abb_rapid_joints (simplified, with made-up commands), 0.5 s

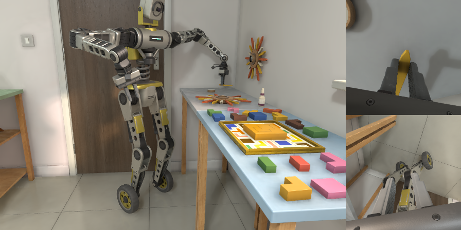R joints 70 80 -83 88 -69 79 20, 382 -411 941, -8 39 -92, -30 -89 -35, 28. L joints 25 104 -74 77 -60 50 -19, 203 663 882, 0 0 -100, -29 96 0, 18. Torso joints 466. Base. Camera 1255 -1100 1145, -65 71 -26, 74 67 0
T_ROB_R: MoveAbsJ [70.2,80.0,-83.3,88.0,-69.1,79.5,19.8], v10, fine, tool0;
T_ROB_R: g_MoveTo 27.9;
T_ROB_L: MoveAbsJ [25.5,104.0,-73.6,76.5,-60.2,49.7,-19.4], v10, fine, tool0;
T_ROB_L: g_MoveTo 17.8;
Set_torso [465.6];
Set_base [0.0,0.0,0.0];

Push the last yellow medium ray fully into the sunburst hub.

T_ROB_L: MoveAbsJ [25.0,101.7,-65.0,86.5,-73.6,52.2,-23.3], v200, fine, tool0;
T_ROB_L: g_MoveTo 14.3;
Set_base [0.2,0.1,0.0];
